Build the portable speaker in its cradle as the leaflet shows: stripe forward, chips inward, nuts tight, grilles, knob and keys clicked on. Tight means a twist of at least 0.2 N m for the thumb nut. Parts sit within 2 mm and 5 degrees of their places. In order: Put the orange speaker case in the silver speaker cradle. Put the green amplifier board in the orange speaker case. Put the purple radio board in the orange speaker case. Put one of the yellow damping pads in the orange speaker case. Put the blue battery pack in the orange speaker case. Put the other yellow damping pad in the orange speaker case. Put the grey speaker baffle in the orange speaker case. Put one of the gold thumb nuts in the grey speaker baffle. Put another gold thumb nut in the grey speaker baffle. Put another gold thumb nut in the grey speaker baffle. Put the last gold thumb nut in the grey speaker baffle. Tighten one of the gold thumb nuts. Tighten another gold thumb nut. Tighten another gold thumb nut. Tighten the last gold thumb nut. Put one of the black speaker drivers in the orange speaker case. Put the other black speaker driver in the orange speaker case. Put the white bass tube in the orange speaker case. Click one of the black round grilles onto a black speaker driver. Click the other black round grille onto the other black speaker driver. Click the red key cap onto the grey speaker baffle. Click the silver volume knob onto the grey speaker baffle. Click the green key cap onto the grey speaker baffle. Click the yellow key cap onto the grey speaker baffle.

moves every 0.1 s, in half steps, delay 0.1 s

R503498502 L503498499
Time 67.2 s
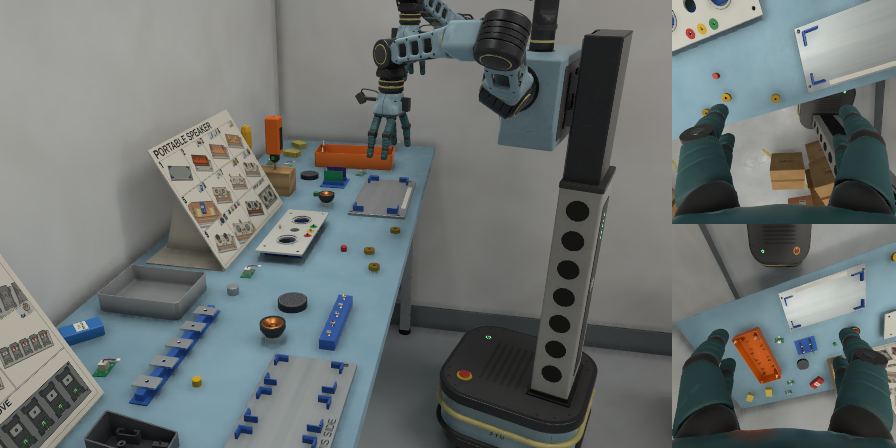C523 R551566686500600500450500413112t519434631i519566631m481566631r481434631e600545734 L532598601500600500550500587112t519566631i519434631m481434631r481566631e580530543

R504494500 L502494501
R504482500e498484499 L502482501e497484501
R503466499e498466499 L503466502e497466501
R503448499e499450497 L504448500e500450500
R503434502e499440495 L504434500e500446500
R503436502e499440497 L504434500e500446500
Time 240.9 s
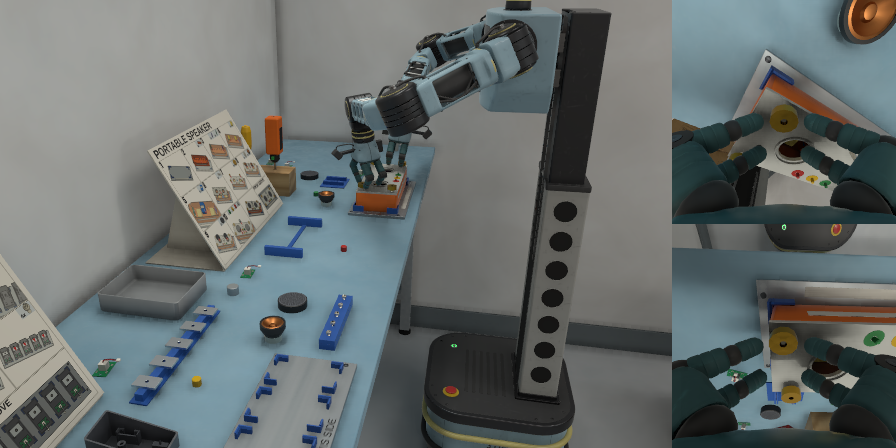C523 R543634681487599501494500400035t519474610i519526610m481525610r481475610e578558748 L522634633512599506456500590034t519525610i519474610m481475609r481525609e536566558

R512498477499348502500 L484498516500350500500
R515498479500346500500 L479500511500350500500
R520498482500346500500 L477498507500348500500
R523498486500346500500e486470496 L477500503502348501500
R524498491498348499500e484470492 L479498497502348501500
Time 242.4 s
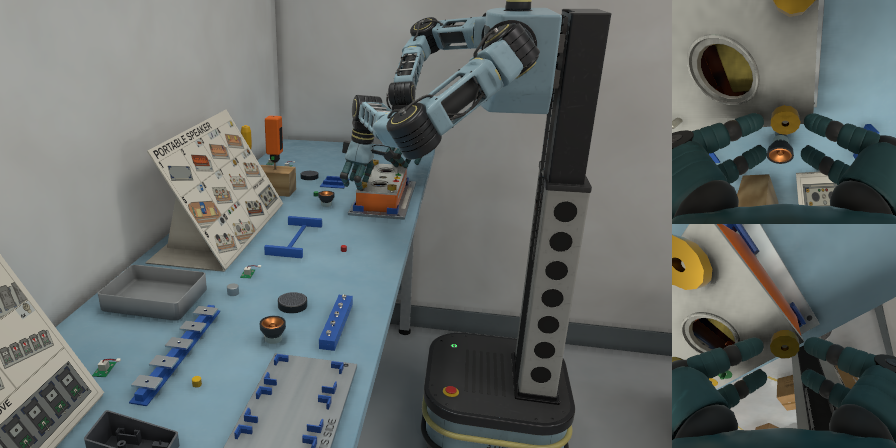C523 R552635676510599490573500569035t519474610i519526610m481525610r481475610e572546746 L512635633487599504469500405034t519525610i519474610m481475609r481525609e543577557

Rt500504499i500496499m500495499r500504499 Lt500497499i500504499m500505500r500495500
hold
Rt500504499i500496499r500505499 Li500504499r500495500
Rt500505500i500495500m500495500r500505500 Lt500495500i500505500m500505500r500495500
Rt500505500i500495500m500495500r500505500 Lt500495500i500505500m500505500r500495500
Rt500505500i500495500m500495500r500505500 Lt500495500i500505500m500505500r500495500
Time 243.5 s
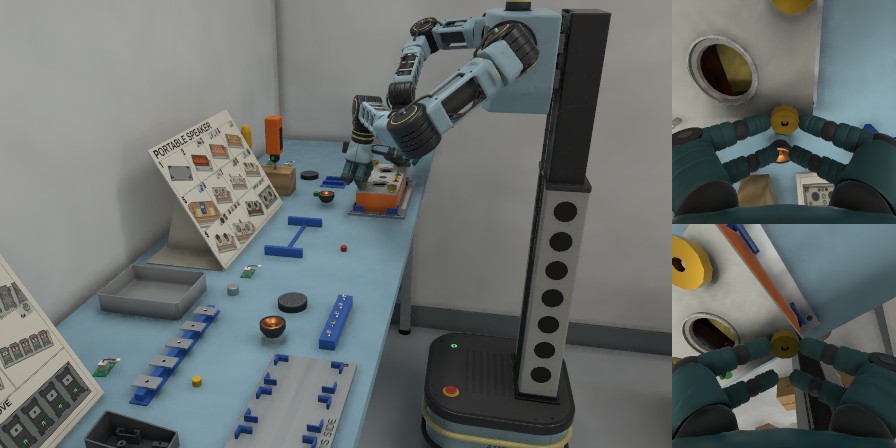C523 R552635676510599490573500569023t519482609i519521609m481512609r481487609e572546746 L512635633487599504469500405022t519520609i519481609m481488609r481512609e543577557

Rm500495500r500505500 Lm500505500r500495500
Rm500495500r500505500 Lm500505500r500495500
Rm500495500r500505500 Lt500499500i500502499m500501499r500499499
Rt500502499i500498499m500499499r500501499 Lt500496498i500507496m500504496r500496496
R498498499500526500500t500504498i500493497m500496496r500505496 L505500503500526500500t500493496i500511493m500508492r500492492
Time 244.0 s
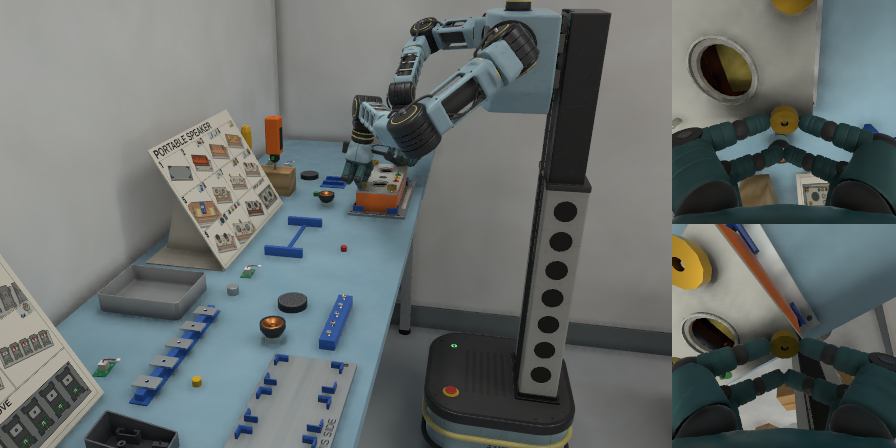C523 R552635676510599490573500569023t519481609i519520609m481506609r481493609e572546746 L512635633487599504469500405022t519519609i519481609m481493609r481507609e543577557

R491498495500570500500t500507496i500489494m500492492r500508492 L508500510500572500500t500493495i500512492m500509492r500491492
R484498492500612500500i500489493m500491492r500509492 L515498514500612500500t500493496i500511493m500509493r500491493
R479498492500638500500t500508496i500489494m500491493r500509493 L519498516500638500500m500508494r500492494
R476498497502648501500t500507496 L523498512501648498500
R476498502502652501500e514520508 L525498508501652498500e484470495
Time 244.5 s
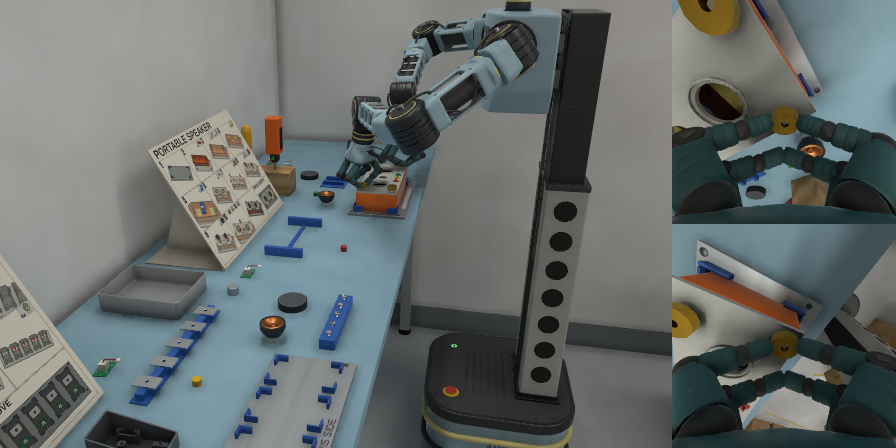C523 R549635675503599486599500516018t519484608i519518608m481505607r481495607e574549747 L514635635491599511420500439018t519518608i519484608m481494607r481505607e541575556

R477498507499654502500i500489493e513520506 L527498502501652498500e485470498
R481498512499654502500 L527498498502652501500e485472502
R484498516499654502500 L526498492502650501500
R488500521500654500500 L524498487500652500500
R491500523502654501500 L522498483500652500500
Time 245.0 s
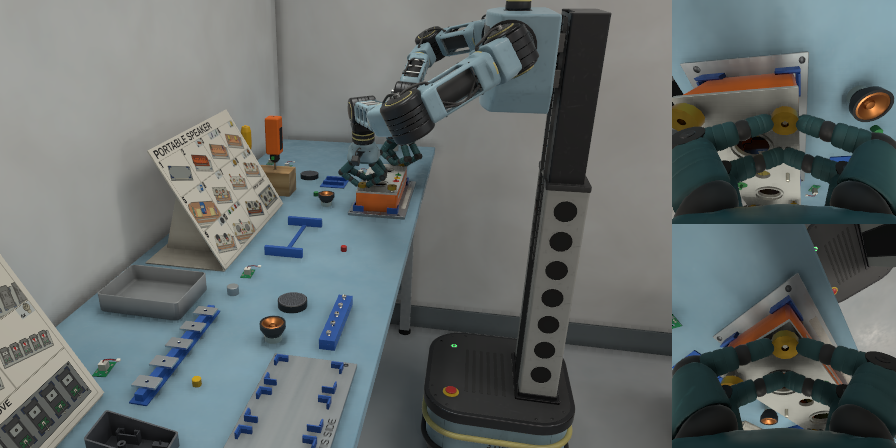C523 R544635677489599491561500421018t519484608i519518609m481505607r481495607e577553749 L519635635505599513408500539018t519518608i519484608m481494607r481505607e539569556

R497498524502654501500 L518498478501652498500
R502498524502654501500e504528493 L513498475501652498500
R507498523501652503500e504526493 L509498473500652500500
R513500522499652502500e504526493 L502498473500652500500
R516500519500652500500 L498498473500652500500
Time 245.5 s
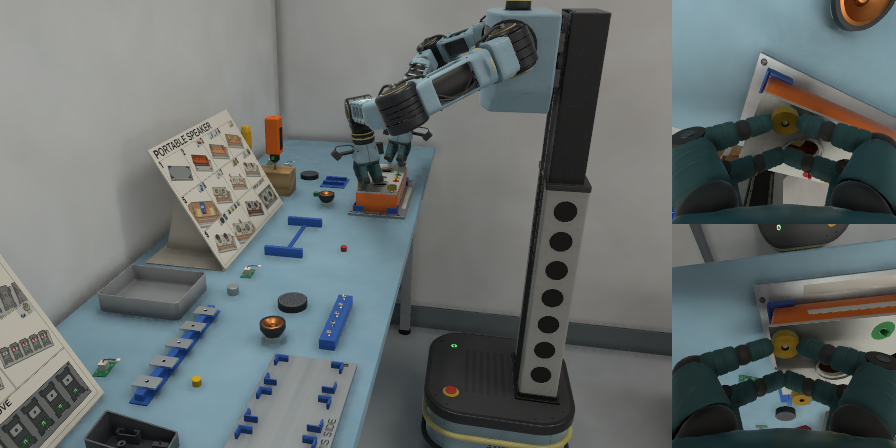C523 R544635683487599506460500408018t519484608i519518608m481505607r481495607e579559748 L523635631514599502490500599018t519518608i519484608m481494607r481505607e536565558

R521498515500654500500 L492498474500652500500
R523498512500654500500 L486498477500650500500
R525498506502654501500 L484498481500650500500
R525500501502652501500e510530492 L479498485500652500500
R526500495502652501500e511528493 L478498489500652500500
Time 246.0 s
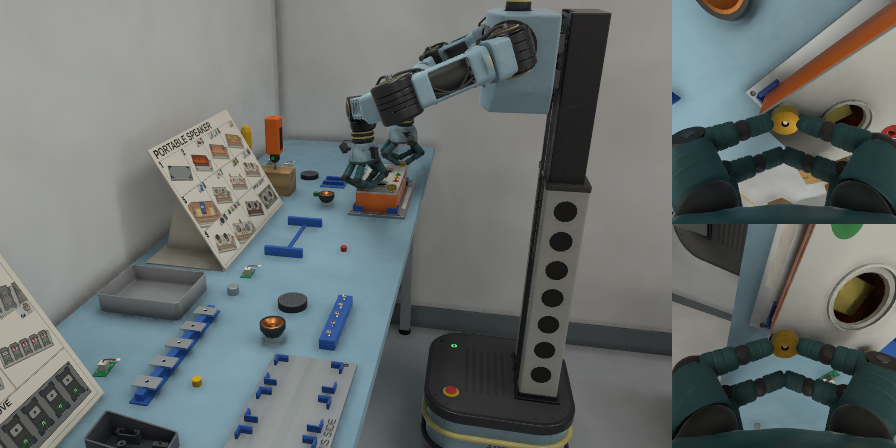C523 R548635685499599513400500491018t519484608i519518608m481505607r481495607e580566746 L520635626508599489581500558018t519518608i519484608m481494607r481505607e533561560

R524500491500654500500e515526495 L477498496500652500500
R523500486500654500500 L477498500500652500500
R520500482500654500500 L478498505499652502500
R515500479500654500500 L479498511499652502500
R510500476500652500500e523528497 L484498516500652500500
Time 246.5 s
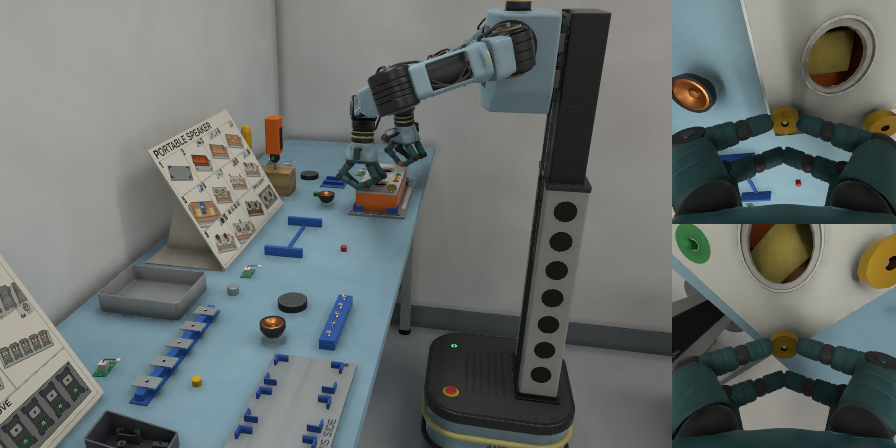C523 R553635683511599508444500583018t519484608i519518608m481505607r481495607e584572745 L515635626494599487590500457018t519518608i519484608m481494607r481505607e532557562

R507498481500628500500 L489500514500626500500
R504498486500582500500 L494498510500580500500
hold
L500498500500514500500
R503500499500504500500
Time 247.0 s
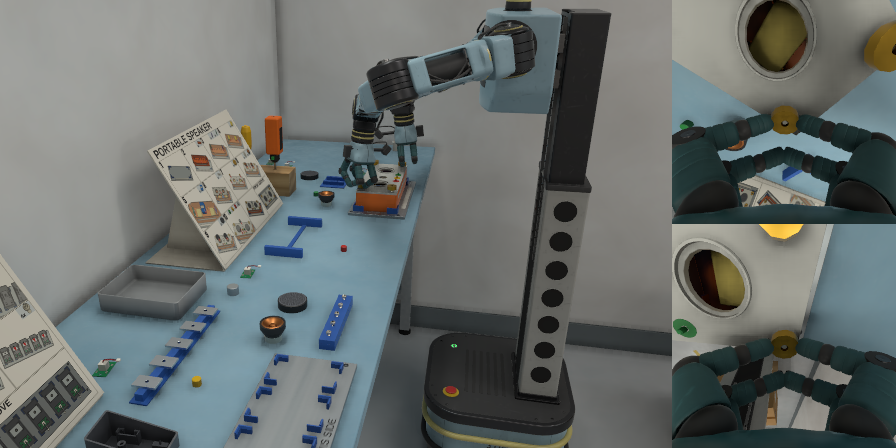C523 R554635680514599499508500600018t519484608i519518608m481505607r481495607e587576745 L512635629487599494545500411018t519518608i519484608m481494607r481505607e531554561

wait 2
Rt500505497i500492495m500493496r500506496 Lt500495497i500508496m500506496r500494496
Rt500502499i500497498m500498498r500502498 Lt500498499i500503499m500502499r500498499
Rt500499500i500501500m500501500r500499500 Lt500501500i500499500m500499500r500501500
Rt500497500i500503500m500503500r500497500 Lt500503500i500497500m500497500r500503500
Rt500495500i500505500m500505500r500495500 Lt500505500i500495499m500495499r500505499
Rt500490502i500509503m500517501r500483501 Lt500509503i500491501m500483501r500517501
Rt500492503i500507503m500517502 Lt500506503m500484502r500517502
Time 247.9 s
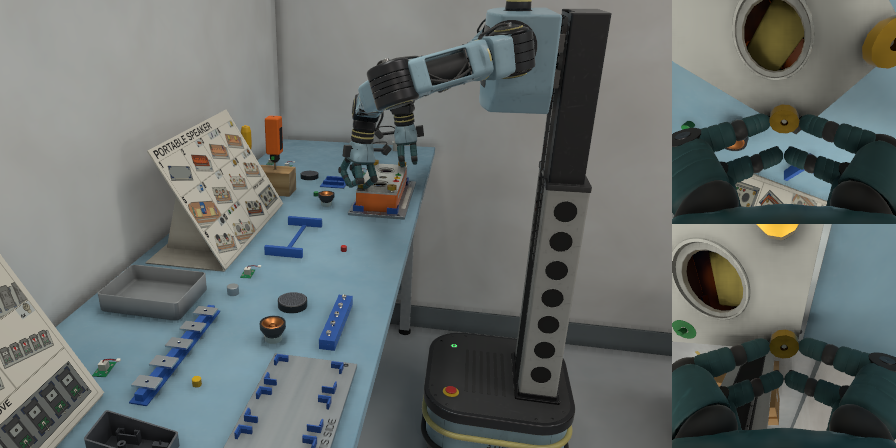C523 R554635680514599499509500600026t519479608i519521608m481509608r481491608e587576745 L512635628487599494544500410026t519522608i519479609m481490607r481509607e531554561

Rt500497501i500503501r500487502 Lt500502501i500496501m500487502
Rr500493501
Ri500499499
R502498501500492500500 L503500499500492500500
R500496507500452500500 L508496495500454500500
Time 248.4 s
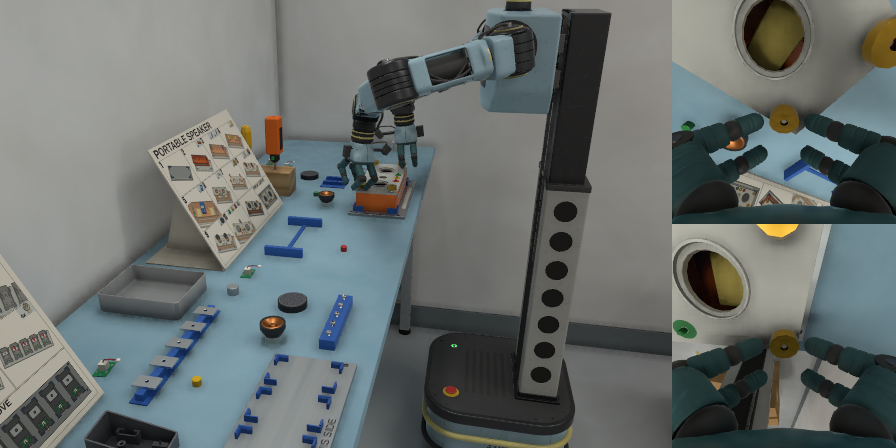C523 R554635680514599499508500600035t519475610i519526610m481525610r481475610e587576745 L512635628487599494544500410035t519525610i519474610m481476609r481525609e531554561

R500494516500406500500 L512494488500408500500
R495494520500370500500 L518494485500372500500
R491494523500354500500e473468502 L521496485499356502500
R486496520500348500500e473466502 L524498487499352502500
R482496517500348500500e476464504 L526498492500350500500
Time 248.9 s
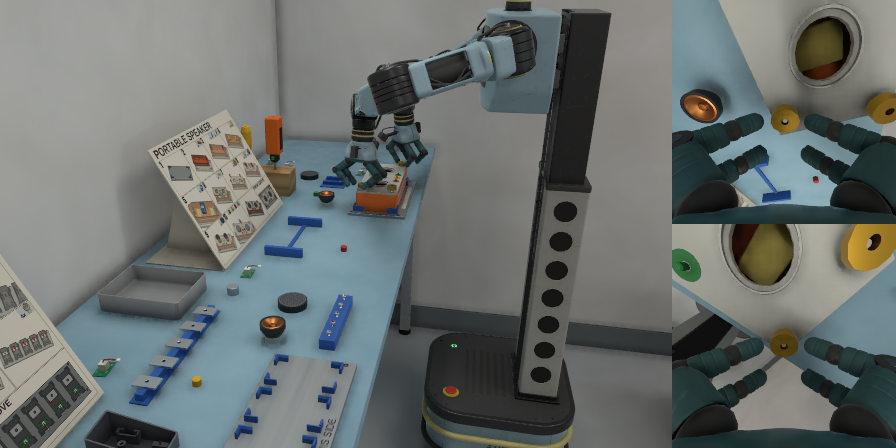C523 R553634683511599508441500581035t519475610i519526610m481525610r481475610e585573745 L515634626494599487592500460035t519525610i519474610m481475609r481525609e531556561

R478498513500346500500e479466504 L527498498500348500500
R479498508500346500500e482468503 L528498503500348500500
R477498503501346498500e484468504 L525498508500348500500
R476498497500346500500e487468506 L522498513500348500500
R477498491500346500500e487466506 L519498519498348499500
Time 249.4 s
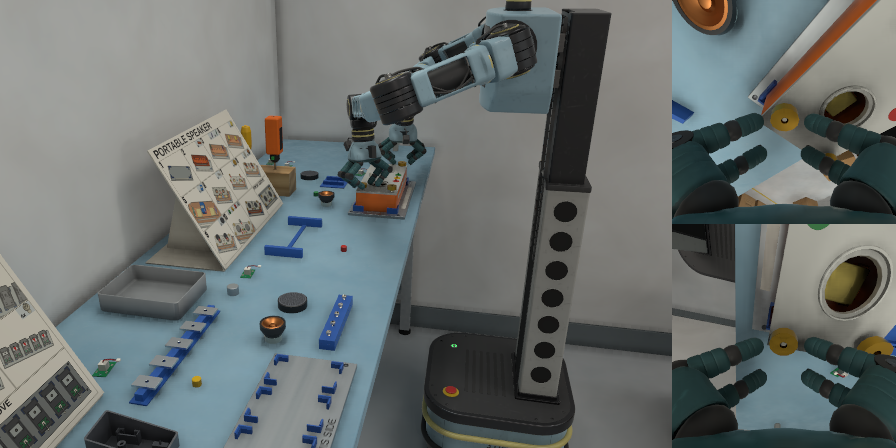C523 R548634685498599513401500486035t519475610i519526610m481525610r481475610e581566746 L520634626508599489580500560035t519525610i519474610m481475609r481525609e533561560

R480498486500346500500 L515498521498348499500e510518492
R485498482500346500500 L509498524500348500500e509514489
R487498478500346500500 L504500524500348500500
R491498476500346500500 L499500525500348500500
R497498475500346500500 L496498523500348500500
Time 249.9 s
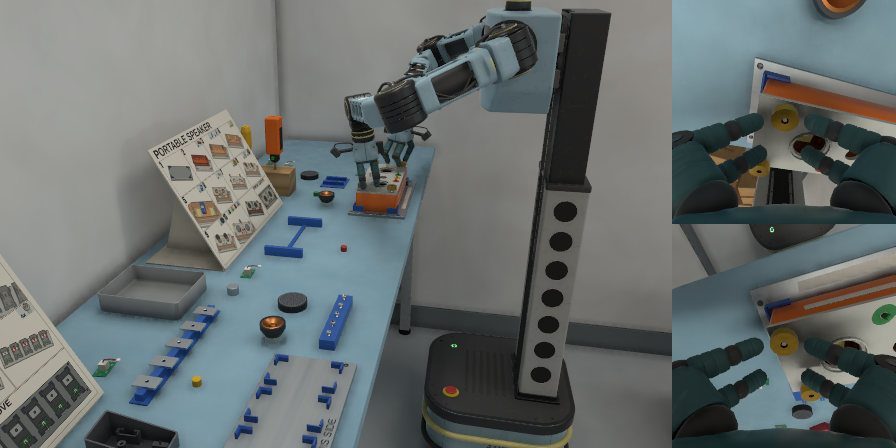C523 R544634682487599505465500406035t519475610i519526610m481525610r481475610e578560748 L522634631514599502486500599035t519525610i519474610m481475609r481525609e535564558

R504498474500346500500 L489498522500350500500
R510498476500346500500e492470502 L484498519500350500500
R513498478499346502500e490466501 L480498514500348500500
R519498481497346501500 L479500508500348500500
R521498485498346499500 L477498503502348501500
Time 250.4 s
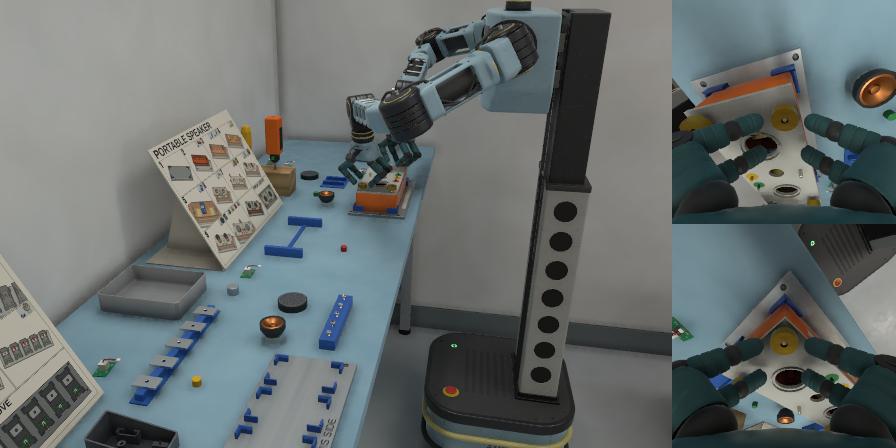C523 R545634677490599491566500425035t519475610i519526610m481525610r481475610e577554749 L519634635506599513407501537035t519525610i519474610m481475609r481525609e538568556

R525498489500346500500 L478498498502348501500
R526498495500346500500 L478498494502348501500
R526498499500346500500 L478500489500348500500
R525500506500344500500e480478486 L483502485500348500500
R525504508498352499500e480480486 L487504483500356500500
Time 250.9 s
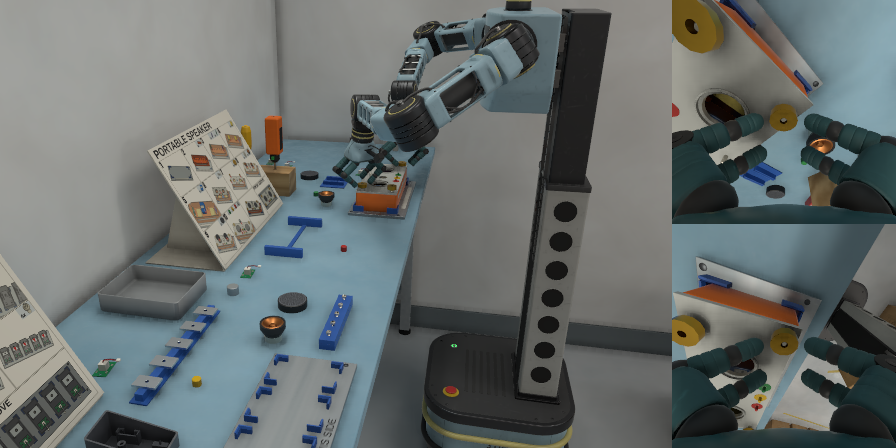C523 R550634675503599487597500522035t519475610i519526610m481525610r481475610e575549748 L514634635492599511422501437035t519525610i519474610m481475609r481525609e541573555

R518504509498392499500 L490504485499394502500
L496502491
R505500503500476500500
hold
hold
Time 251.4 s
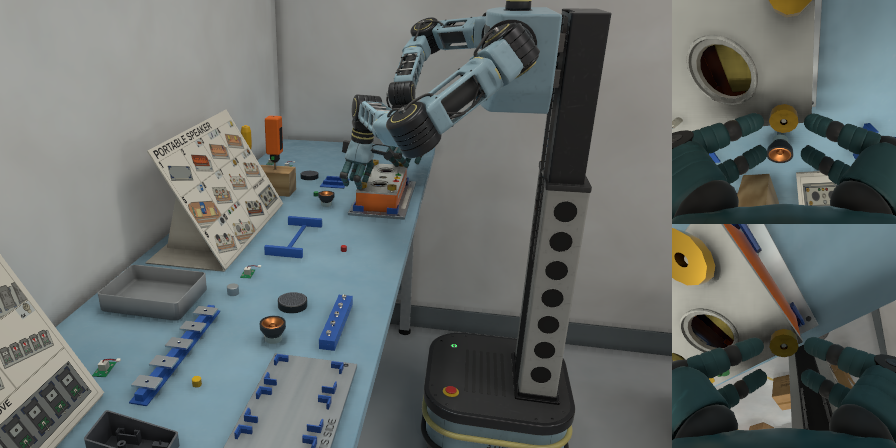C523 R552634677510599490569500572035t519475610i519526610m481525610r481475610e572547746 L512634632487599504469500405035t519525610i519474610m481475609r481525609e542576557

hold
Rt500504499i500496499m500496499r500504499 Lt500496499i500504499m500505500r500495500
hold
Rt500504499i500496499m500496499r500504499 Lt500496500m500505500r500495500
Rt500505500i500495500m500495500r500505500 Lt500495500i500505500m500505500r500495500
Rt500505500i500495500m500495500r500505500 Lt500495500i500505500m500505500r500495500
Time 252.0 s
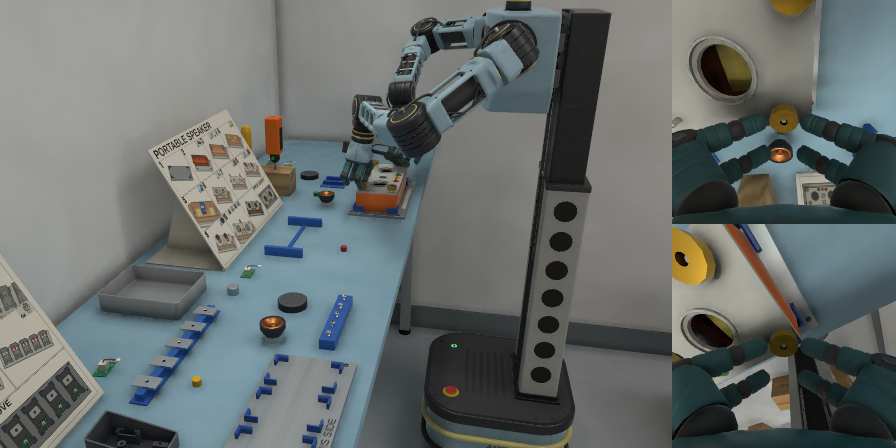C523 R552634677510599490569500572027t519479609i519522609m481521609r481478609e572546746 L512634632487599504469500405027t519521609i519478609m481480609r481520609e542576557

Rt500505500i500495500m500495500r500505500 Lt500495500i500505500m500505500r500495500
Rt500499500i500495500m500495500r500505500 Lt500500499i500505500m500505500r500495500
Rt500499500i500500499m500495500r500505500 Lt500501500i500500499m500505500r500495500
Ri500500499m500495500r500505500 Li500500499m500505500r500495500
Rm500495500r500505500 Lm500505500r500495500
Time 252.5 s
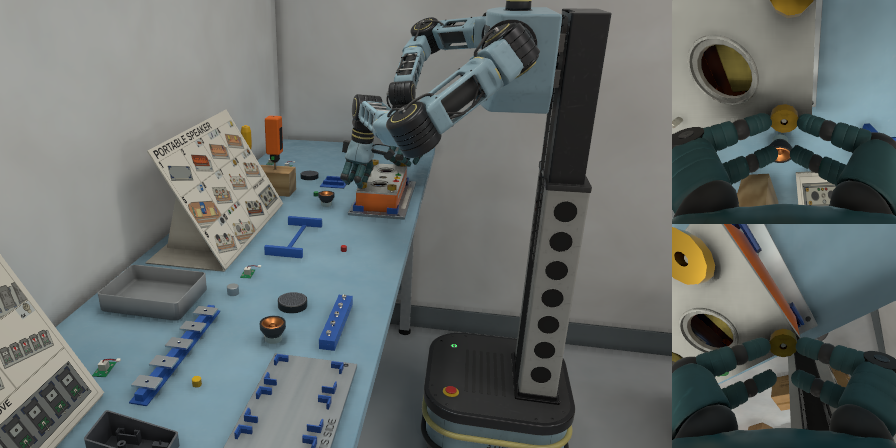C523 R552634677510599490569500572022t519481609i519518610m481514609r481485609e572546746 L512634632487599504469500405021t519519609i519481610m481487609r481513609e542576557

Rm500495500r500505500 Lm500505500r500495500
Rm500495500r500505500 Lm500505500r500495500
Rm500495500r500505500 Lm500505500r500495500
Rm500495500r500505500 Lt500496498i500505497m500504497r500496497
Rt500503498i500496498m500497498r500503498 L502500501500508500500t500490493i500514490m500511489r500489489
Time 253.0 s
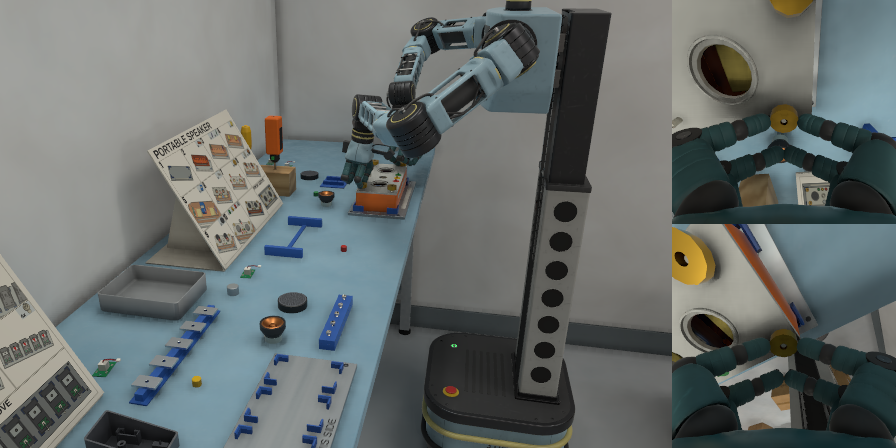C523 R552634677510599490569500572022t519481609i519519609m481507609r481492609e572546746 L512634632487599504469500405022t519519610i519481609m481493610r481507610e542576557

Rt500510493i500486491m500489490r500511490 L506500506500548500500t500485488i500521483m500517481r500483481
Rt500515489i500479483m500483482r500517482 L511500513500594500500t500485488i500522481m500518480r500482480
Rt500515488i500478480m500482480r500518480 L516502516500630500500m500518482r500482482
Rt500514490i500479481m500482482r500518482 L521508515500646500500t500488492i500518486m500517484r500483484
R501502498t500512493i500482487m500484485r500516485 L523510512503654499500i500519486
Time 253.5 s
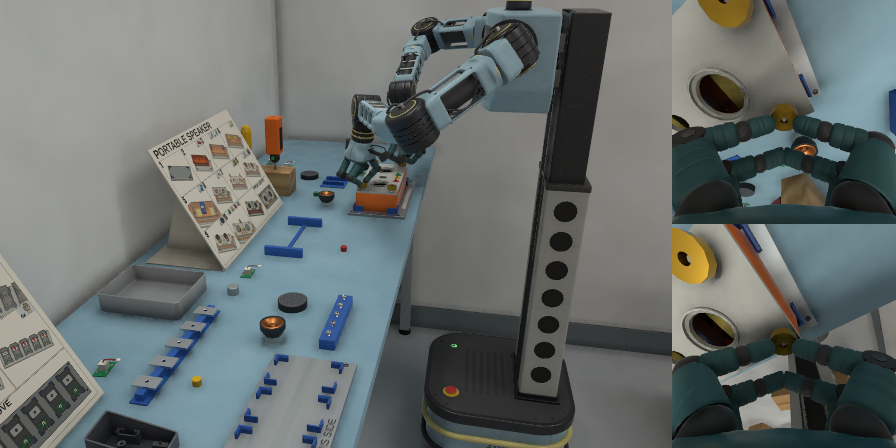C523 R552634677510599490569500572014t518485606i519515606m481504606r481495606e572546746 L514634635490599510427500432013t519515606i519485606m481495606r481505606e541574556

L526510507503656499500t500487491m500518483r500483483e485474498
Rt500511493 L528510500503656499500
L528510496500656500500
Rt500512491i500481485r500517484 L525510489501656498500
Rm500483484 L523510486501656498500
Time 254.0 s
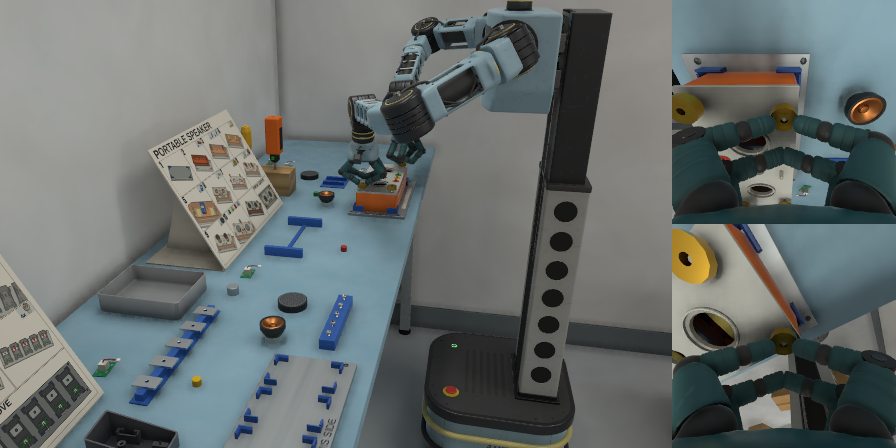C523 R552634677510599491569500572013t518485607i519515607m481504606r481495607e572546746 L519634636504599512405500532013t519515606i519485606m481496607r481505606e538569556

L520510482501656498500
Rt500513491i500480484m500482483r500518483 L515510479503648499500
L510510483502608497500
L506510490502562497500
hold
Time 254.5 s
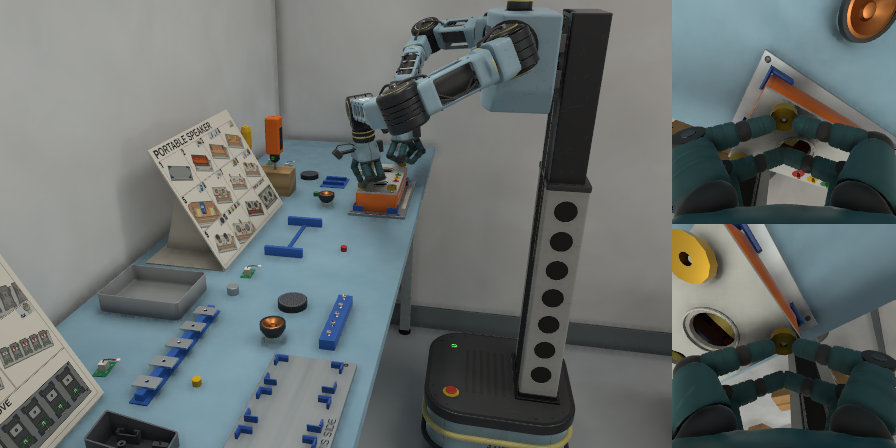C523 R552634677510599491569500572013t518485607i519515607m481504607r481495607e572546746 L522634632513599504471500596013t519515606i519485606m481496607r481505606e536565558

Rt500513490i500480482m500482481r500519481
hold
hold
hold
R496504495500542500500 L502510492501546498500
R489506491500584500500 L502510485501592498500
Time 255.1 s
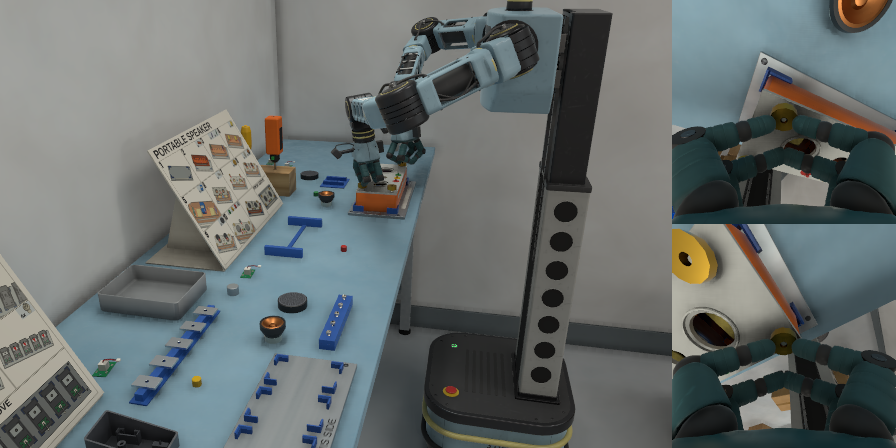C523 R552634677510599491569500572013t518485607i519515607m481504607r481495607e572546746 L522634632513599503478500597013t519515606i519485606m481496607r481505606e535565558

R485508491500618500500 L499510478499628497500
R481508493498630499500e514520508 L496510476499642497500
R479510497498636499500e514520508 L490510478499646497500
R478512501498638499500e511522504 L486510480499648497500
R479512504497638501500 L484510484498648499500
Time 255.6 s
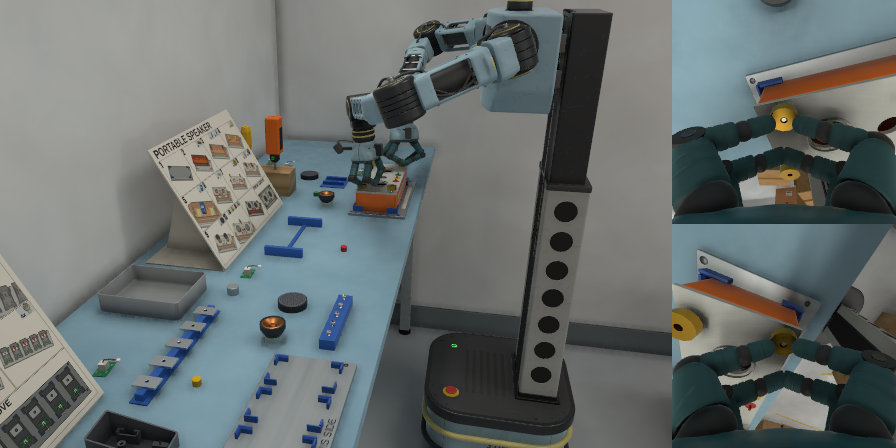C523 R549634675501599487600500509013t518485607i519515607m481504607r481495607e575549747 L522634628511599493553500585013t519515606i519485606m481496607r481505606e534562560

R480512509499638502500 L482510487497642498500
R483512513499638502500 L486510492497604498500
R484510516499638502500
R489510519497638501500
R492510521499638502500
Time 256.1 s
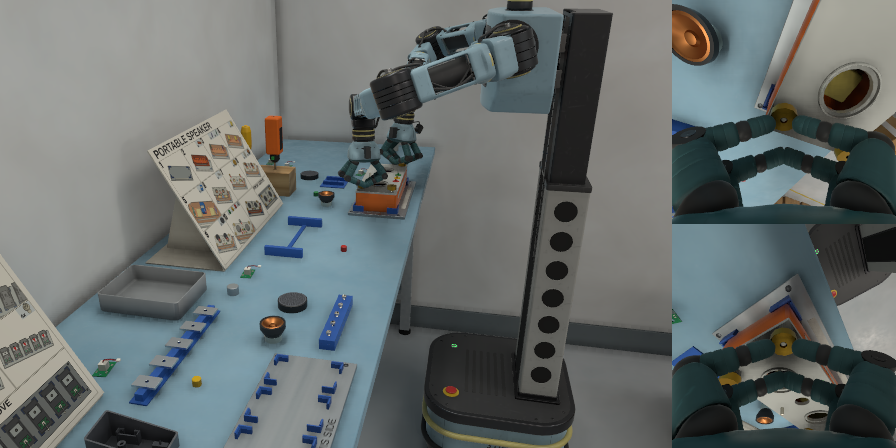C523 R545634677490599492565501424013t518485607i519514607m481504607r481495607e577554748 L518634626502599487598501519013t519514606i519485606m481496607r481505606e532558561

R496512523499638502500e508530495
R498512522499632502500e506526494
R501510517501598503500 Li500519484
R501510510501556503500
hold
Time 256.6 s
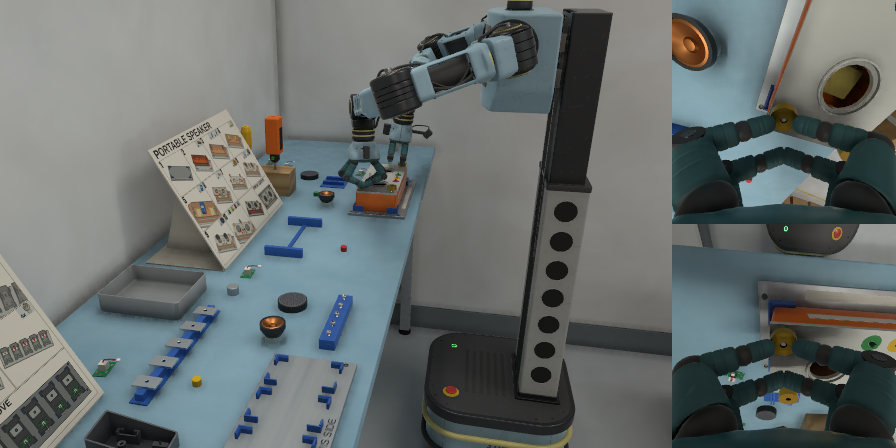C523 R544634681487599503481500402013t518485607i519514607m481504607r481495607e578559748 L518634626501599487599501516013t519514606i519485606m481496607r481505606e532558561

hold
hold
hold
R505510508501548503500 L496510500498546499500
R508510514501596503500 L488510500498586499500
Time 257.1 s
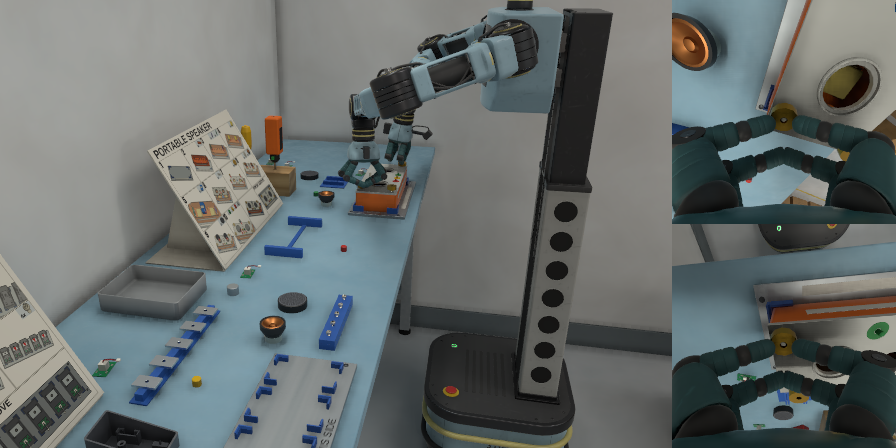C523 R544634682487599504472500404013t518485607i519514607m481504607r481495607e578559748 L518634626501599487599501516013t519514606i519485606m481496607r481505606e532558561

R515510518502634501500 L488510500498584499500
R519510516502650501500e506534490
R522510513502656501500e506534490
R525510508502656501500e509534489
R527510502502656501500e511536490
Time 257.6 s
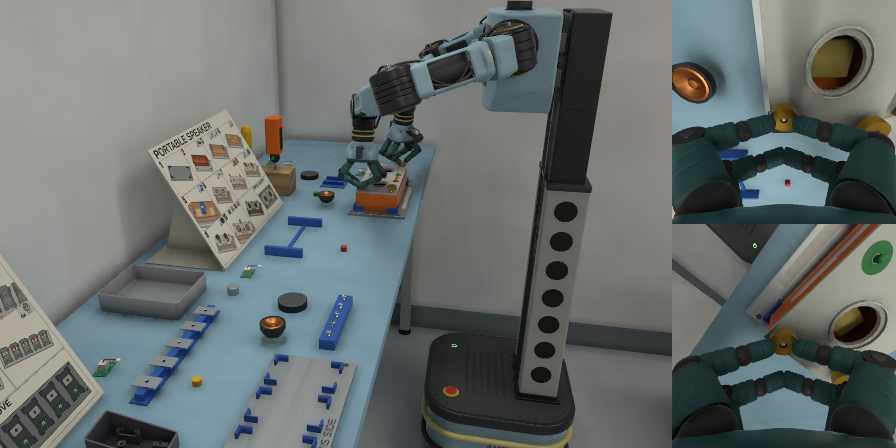C523 R546634685494599512411500455013t518485607i519514607m481504607r481495607e580565747 L516634626496599488597501476013t519515606i519485606m481496607r481505606e532557561

R524510498503648499500
R518510497503608499500
R511510497503562499500
hold
R503510499503510499500
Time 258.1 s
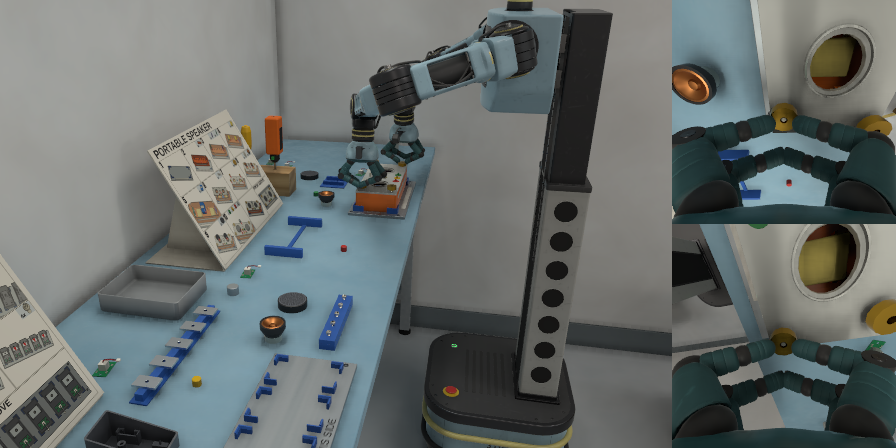C523 R550634685505599511408500539013t518485606i519514606m481504607r481495607e582570746 L516634626496599488597501476013t519514606i519485606m481496607r481505606e532557561

hold
hold
hold
R508510495503548499500 L496510502497548501500
R512510491503586499500 L490510505497586501500
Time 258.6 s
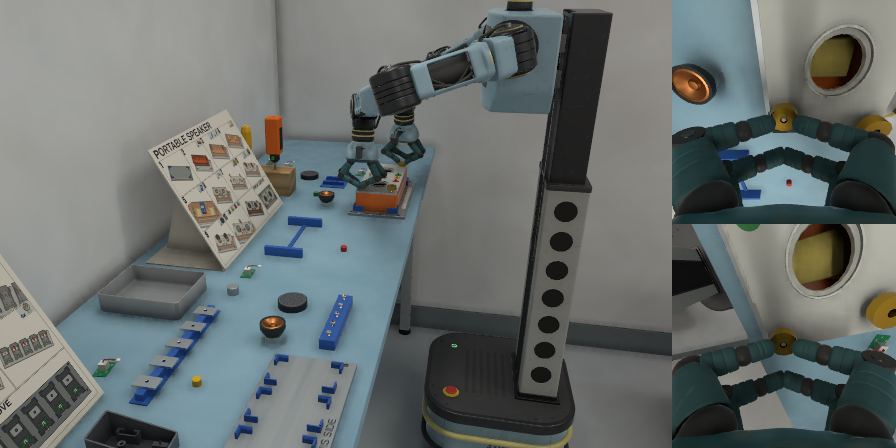C523 R551634685506599511410500543013t518485606i519514606m481504607r481495607e582570746 L516634626496599488597501475013t519514606i519485606m481496607r481505606e532557561

R512510491503584499500 L490510505497584501500
L495510504497556501500
hold
hold
hold
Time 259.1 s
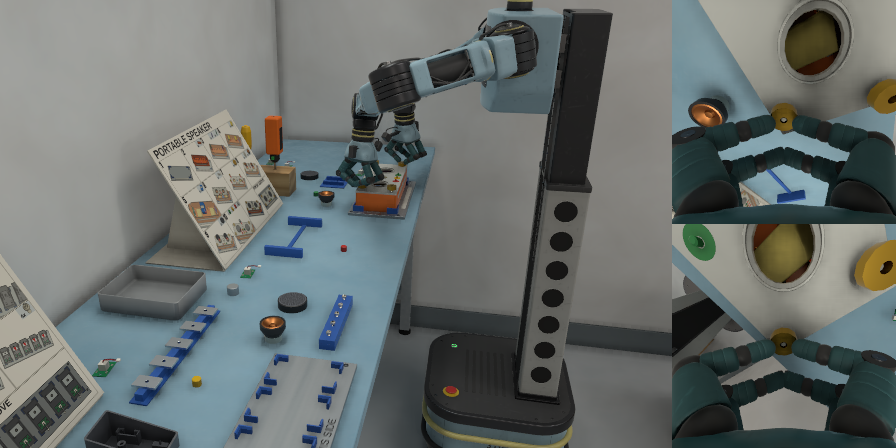C523 R552634684509599509433500575013t518485606i519514607m481504607r481495607e584573745 L514634627491599490580501440013t519515606i519485606m481496607r481505606e531555561

hold
R504510493502548497500
R508510486502586497500e509516493
R507510488501584498500
R505510491501554498500
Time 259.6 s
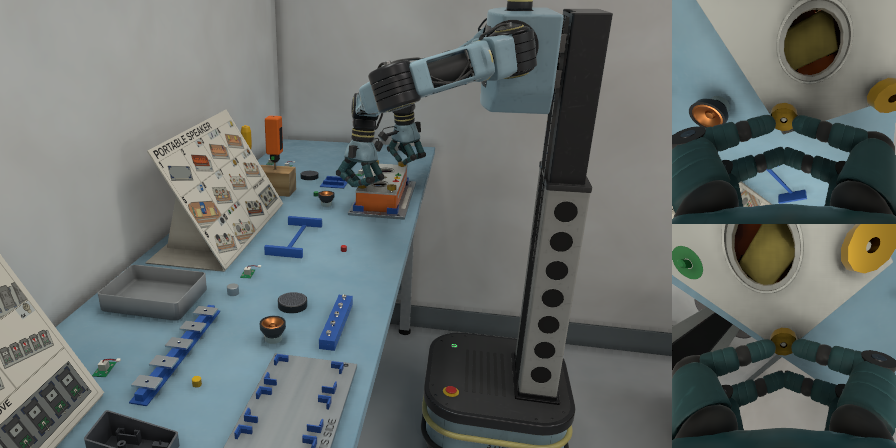C523 R553634683512599506455500589013t518485606i519515607m481504607r481495607e585574745 L514634627491599490579501439013t519515606i519485606m481496607r481505606e531555561

R502510497501526498500
hold
hold
hold
Rt500507496i500489492m500490491r500511491 Lt500494496i500511493m500510492r500490492
Rt499500500i500500499m500501500r500501500 Lt500499500i500499500m500500501r500501500
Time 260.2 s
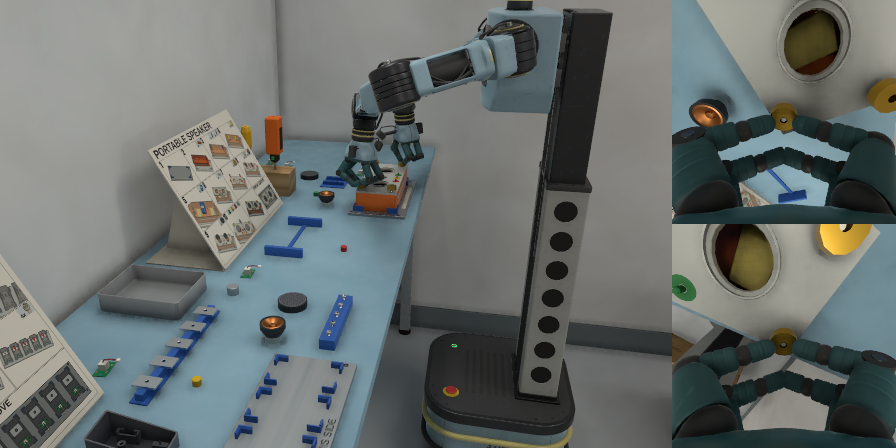C523 R553634682512599504468500595013t518485606i519515607m481504607r481495607e586575745 L514634627491599490579501439013t519515606i519485606m481496607r481505606e531555561

Rt500498500i500502500m500502500r500498500 Lt500502500i500498500m500498500r500502500
Rt500495500i500504500m500504499r500496499 Lt500505500i500496500m500496499r500504499
Rt500490503i500510503m500514500r500484500 Lt500511503i500491504m500485500r500515500
Rt500488504i500513506m500517501r500483501 Lt500512505i500487507m500483502r500516502
Rt500489505i500514507m500515502r500485502 Lt500508503i500486508m500485502r500514502
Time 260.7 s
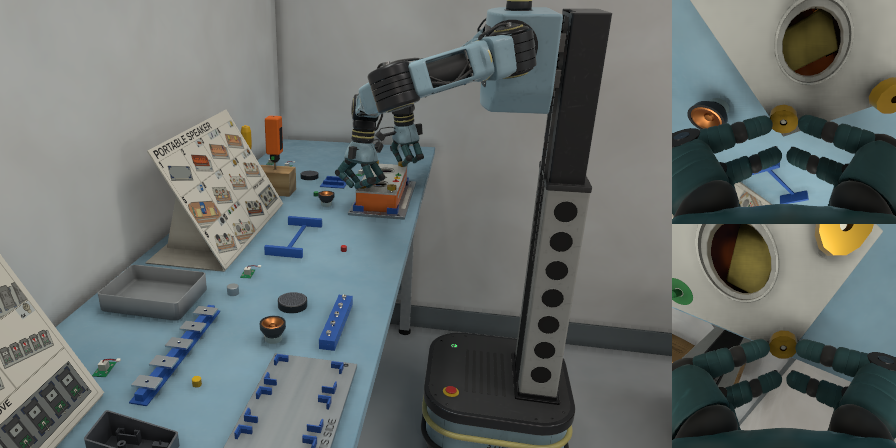C523 R553635682513599504470500595026t518478608i519520607m481513608r481487608e586575745 L514635627491599490578500438025t519522608i519480607m481487608r481514607e531555561

Rt500496502i500505503 Lt500503501i500493503
Ri500500499 Lt500502501i500501499r500504501
Rt501498501
R503490499501498498500i500499499 L501490498500496500500m500499500
R501470498500492500500r500499500 L501470498502492501500
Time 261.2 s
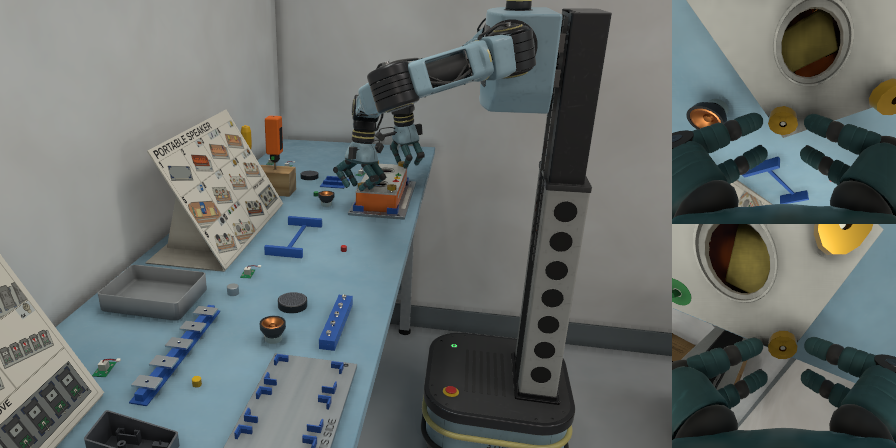C523 R553635682513599504470500595035t518474610i519526610m481525609r481475609e586575745 L514635627491599489578500438035t519525609i519474610m481476609r481524609e531555562

R497460498496470500500 L505460499504468505500
R490468497489434498500t500501499 L512468500509432508500t500500499
R484482495485400498500 L517482499513400510500r500501500
R481494496480380498500 L518494497514380511500
R480498495479370499500t500501499 L518498497516370512500
